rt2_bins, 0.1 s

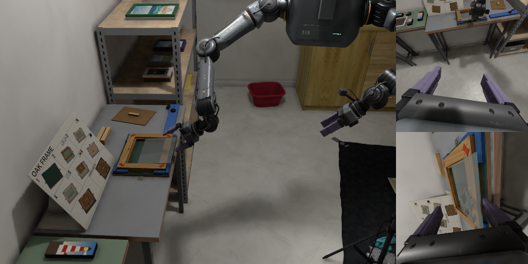R 450 -629 77, 11 -86 -50, -7 50 -87, 94. L 522 17 271, 6 -74 -67, -97 11 -22, 94. Base. Camera 1787 -194 1061, -81 -19 -56, -21 98 -2

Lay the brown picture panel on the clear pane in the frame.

0 129 121 128 128 128 128 0 128 128 128 128 128 128 0 128 128 128
